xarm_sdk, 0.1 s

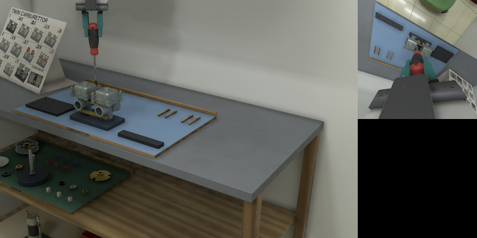R 599 -37 328, 0 0 -100, -59 81 0, 31. Base. Camera -581 -1080 705, 78 48 -39, 53 -85 2
arm.set_servo_cartesian([599.1, -36.7, 327.8, -179.9, 0.1, -143.6])
arm.set_gripper_position(282)
base.move(0.0, 0.0, 0.0)

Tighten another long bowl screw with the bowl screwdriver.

arm.set_servo_cartesian([605.7, -43.3, 330.4, -179.9, 0.0, -118.0])
arm.set_gripper_position(195)
base.move(0.0, -0.2, 0.0)
